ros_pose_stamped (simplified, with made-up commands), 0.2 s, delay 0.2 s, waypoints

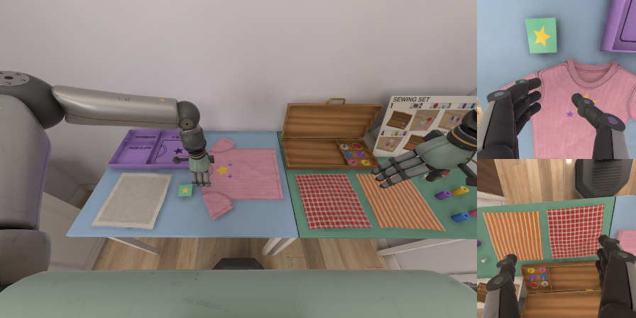R 373 -490 1047, 0 0 -100, 0 100 0, 126, tips 0 -75 145, 23 74 147, 0 74 147, -23 74 147. L 493 142 866, 0 0 -100, 100 -3 0, 49, tips 0 34 145, 23 -33 147, 0 -33 147, -23 -33 147. Base. Head 0 52. Camera 130 -2 1443, 62 0 -79, 0 -100 0
right_pose: {position: {x: 0.3726, y: -0.4903, z: 1.0469}, orientation: {x: 0.000, y: -1.000, z: -0.001, w: 0.001}}
right_gripper: {position: 0.1261}
right_thumb: {thumb_x: 0.0000, thumb_y: -0.0753, thumb_z: 0.1451}
right_index: {index_x: 0.0230, index_y: 0.0736, index_z: 0.1467}
right_middle: {middle_x: 0.0000, middle_y: 0.0736, middle_z: 0.1467}
right_ring: {ring_x: -0.0230, ring_y: 0.0736, ring_z: 0.1467}
left_pose: {position: {x: 0.4927, y: 0.1423, z: 0.8662}, orientation: {x: -0.717, y: -0.697, z: -0.001, w: 0.000}}
left_gripper: {position: 0.0492}
left_thumb: {thumb_x: 0.0000, thumb_y: 0.0340, thumb_z: 0.1448}
left_index: {index_x: 0.0230, index_y: -0.0329, index_z: 0.1467}
left_middle: {middle_x: 0.0000, middle_y: -0.0329, middle_z: 0.1467}
left_ring: {ring_x: -0.0230, ring_y: -0.0329, ring_z: 0.1467}
base: {forward: 0.0000, left: 0.0000, turn_left: 0.000}
head: {pan: -0.001, tilt: 0.901}

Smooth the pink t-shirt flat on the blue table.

right_pose: {position: {x: 0.3723, y: -0.4901, z: 1.0472}, orientation: {x: -0.001, y: -1.000, z: 0.000, w: 0.000}}
left_pose: {position: {x: 0.4929, y: 0.1457, z: 0.8653}, orientation: {x: -0.709, y: -0.706, z: -0.001, w: 0.001}}
left_gripper: {position: 0.0500}
left_thumb: {thumb_x: 0.0000, thumb_y: 0.0345, thumb_z: 0.1448}
left_index: {index_x: 0.0230, index_y: -0.0333, index_z: 0.1468}
left_middle: {middle_x: 0.0000, middle_y: -0.0333, middle_z: 0.1468}
left_ring: {ring_x: -0.0230, ring_y: -0.0333, ring_z: 0.1468}
base: {forward: 0.0001, left: -0.0005, turn_left: 0.000}
